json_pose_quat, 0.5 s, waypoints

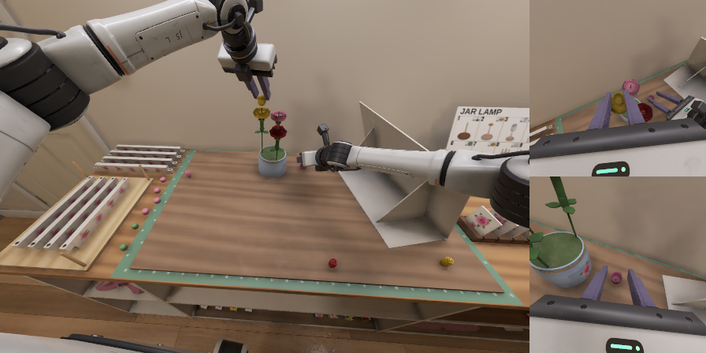R 740 -69 71, 73 24 -64, 31 -95 0, 47. L 721 107 323, 63 -13 -76, -20 -98 0, 28. Base. Camera 151 12 520, 71 11 -69, 15 -99 0
{"right": {"position": [0.740, -0.069, 0.071], "rotation": [0.066, -0.895, -0.143, -0.418], "gripper": 0.047}, "left": {"position": [0.721, 0.107, 0.323], "rotation": [0.035, 0.934, -0.097, 0.342], "gripper": 0.028}, "base": [0.000, 0.000, 0.000]}

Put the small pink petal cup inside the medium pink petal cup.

{"right": {"position": [0.748, -0.067, 0.048]}, "left": {"position": [0.722, 0.108, 0.315], "gripper": 0.020}}
